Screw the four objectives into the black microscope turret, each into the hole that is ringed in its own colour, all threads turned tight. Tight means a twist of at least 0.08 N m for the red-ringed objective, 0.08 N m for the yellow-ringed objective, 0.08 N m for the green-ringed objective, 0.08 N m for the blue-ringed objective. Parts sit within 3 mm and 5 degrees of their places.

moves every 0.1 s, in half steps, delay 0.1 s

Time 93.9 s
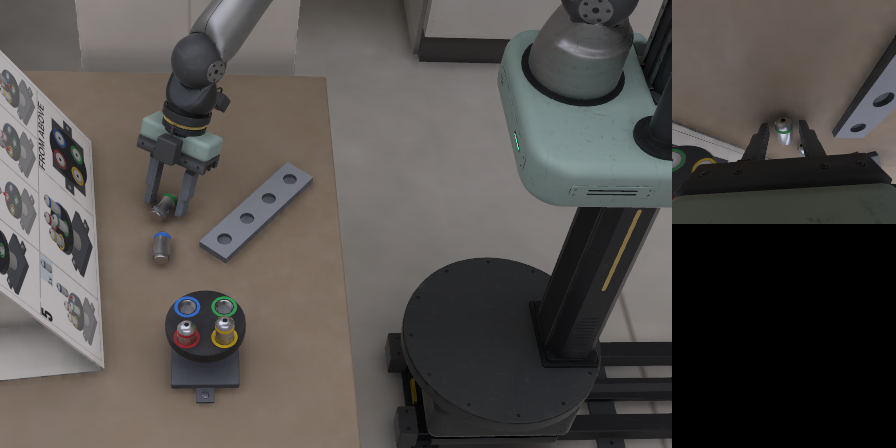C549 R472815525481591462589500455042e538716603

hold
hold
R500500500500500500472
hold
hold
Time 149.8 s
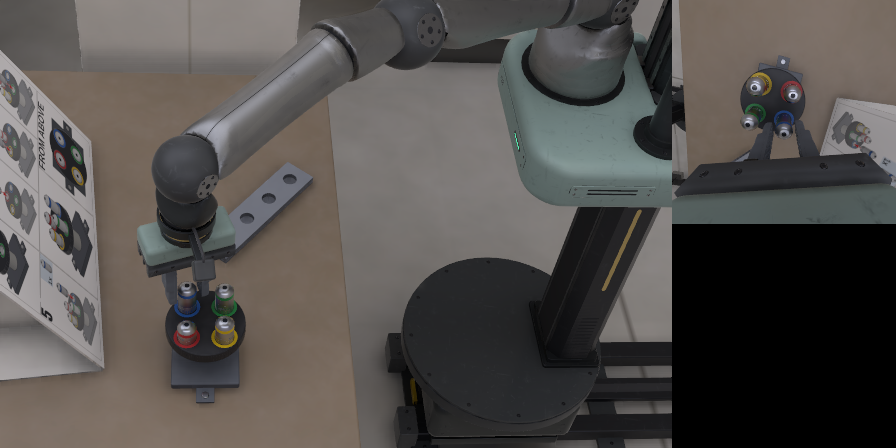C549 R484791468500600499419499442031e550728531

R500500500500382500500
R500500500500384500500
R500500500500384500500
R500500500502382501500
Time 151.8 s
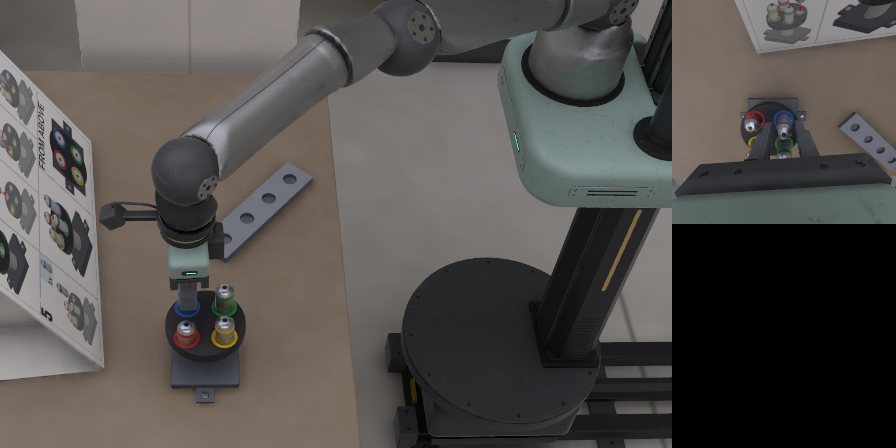C549 R484791468500600500470500596031e548732533

R500500500500496500500
hold
hold
R500500500500526500485
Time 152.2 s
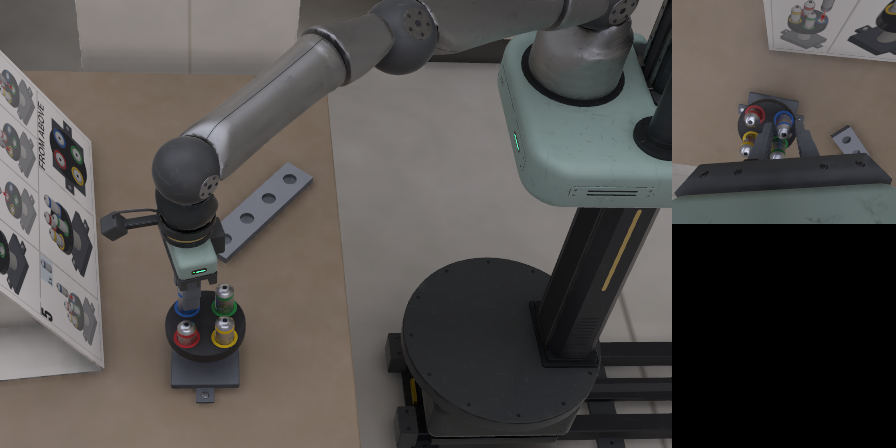C549 R484791468499600500466500594031e548732533

R500500500500556500500
R500500500498580499500
R500500500498598499500
R500500500500606500492
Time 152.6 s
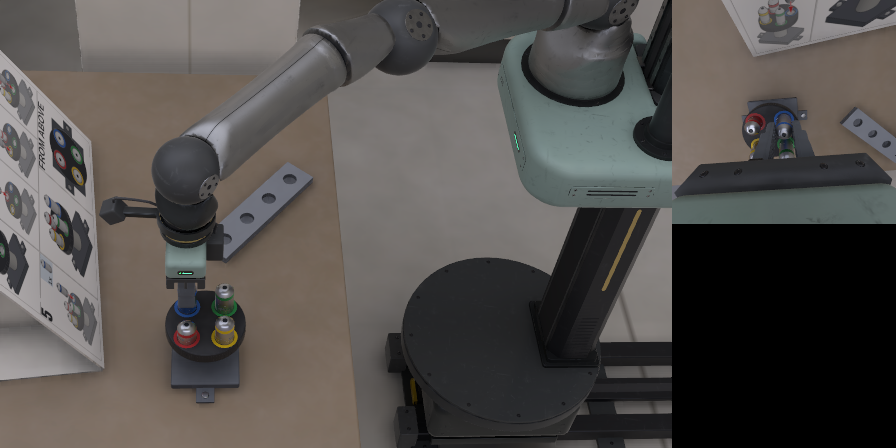C549 R484791468500600500512500599023e548731533

R500500500500608500500
R500500500500610500500
R500500500500608500500
R500500500498608499500
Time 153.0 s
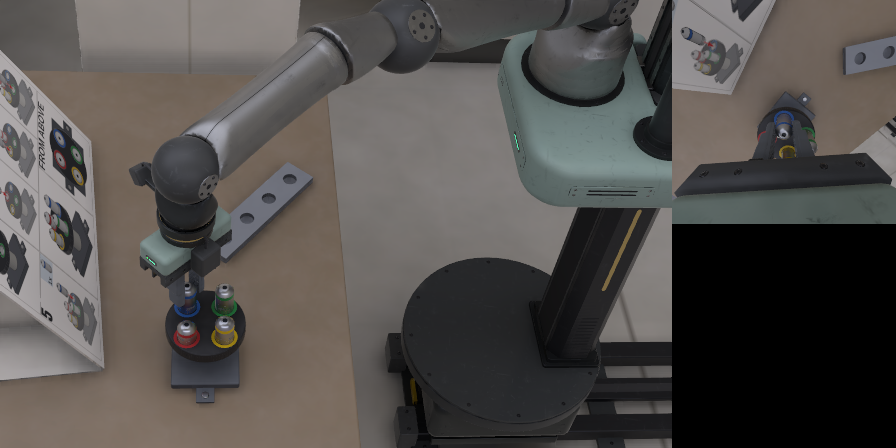C549 R484791468500600500581500558023e549730532

R500502500500608500500
R500502500500610500500e497504501
R500502500500608500500
R500502500500608500500
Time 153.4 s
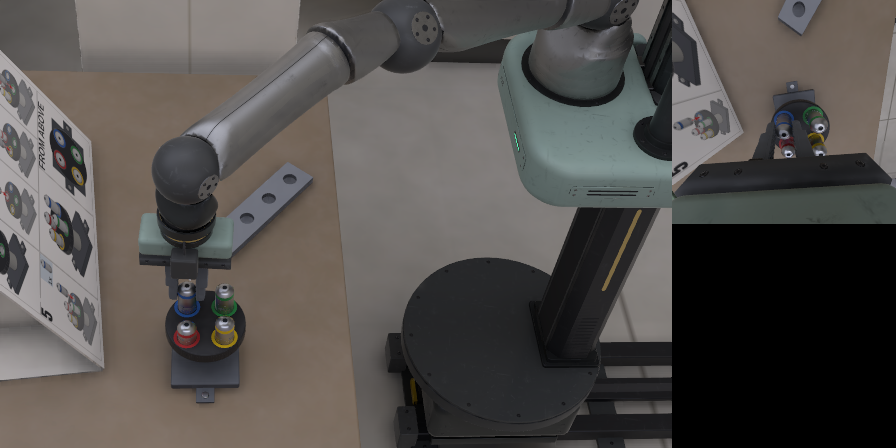C549 R485791468500600500598500479023e549730532

R498502499500608500500
R498502499500608500500
R497502501499610502500
R497502501499610502500
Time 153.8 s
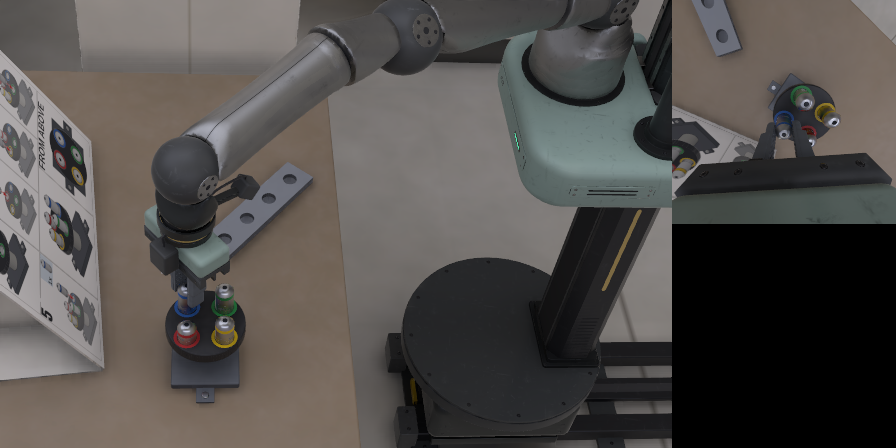C549 R485791468500600500551500414023e549730532

R497502501500608500500
R497502501500608500500
R497502501500608500500
R497502501500608500500
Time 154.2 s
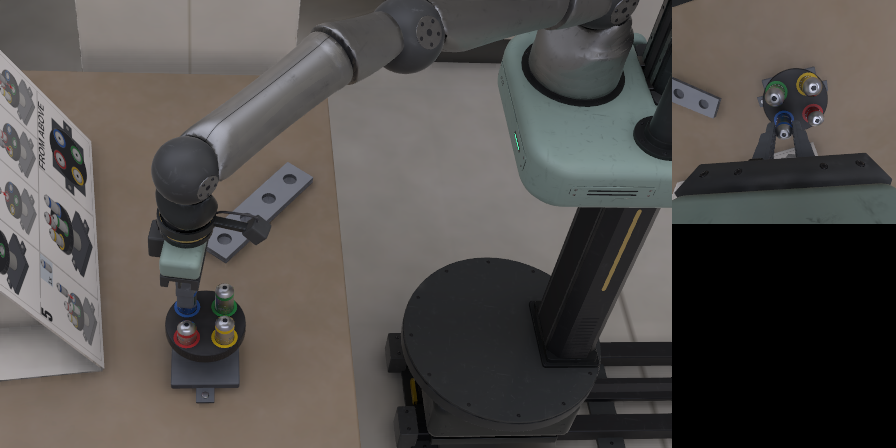C549 R485791468500600500471500404023e550729530

R497502501500608500500
R499502502500608500500
R499502502502610501500e499502504
R499502502502610501500
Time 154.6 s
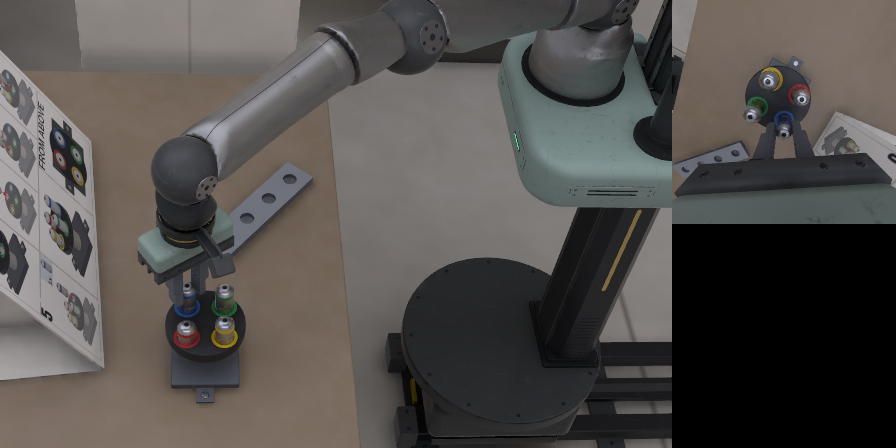C549 R485791468500600500410500456023e550729530

R499502502500608500500
R499502502500608500500
R499502502500600500500
R499502502500562500500
